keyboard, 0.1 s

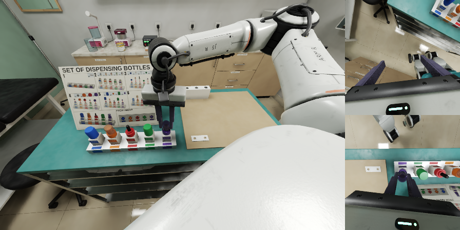R -25 355 290, 0 100 0, -100 0 9, 30. L -404 231 -52, 0 100 0, 81 0 59, 128. Base. Head -36 46. Camera 481, 0 72 69, 100 0 0

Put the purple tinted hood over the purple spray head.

R> d1 f3 x4
